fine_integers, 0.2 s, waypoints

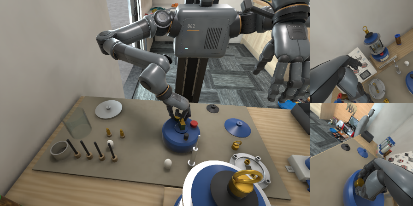R 498 -124 89, 1 0 -100, 3 100 0, 19, tips 16 28 123, 25 64 124, 6 62 124, -13 42 57. L 601 79 339, 0 0 -100, -100 0 0, 96, tips 17 13 122, 29 -106 123, 6 -107 125, -18 -107 121. Base. Camera 952 -176 562, -75 -7 -66, -8 100 -2
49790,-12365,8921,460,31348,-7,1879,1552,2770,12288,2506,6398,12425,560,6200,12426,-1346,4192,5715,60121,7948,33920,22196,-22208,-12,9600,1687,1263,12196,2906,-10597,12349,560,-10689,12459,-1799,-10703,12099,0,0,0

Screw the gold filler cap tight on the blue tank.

49784,-12318,8905,899,31371,-49,1997,1554,2610,12289,2507,6505,12425,560,6302,12423,-1330,4162,5726,60109,7926,33936,22204,-22216,-8,9600,1685,1263,12196,2906,-10597,12349,560,-10689,12459,-1799,-10703,12099,-6,0,3
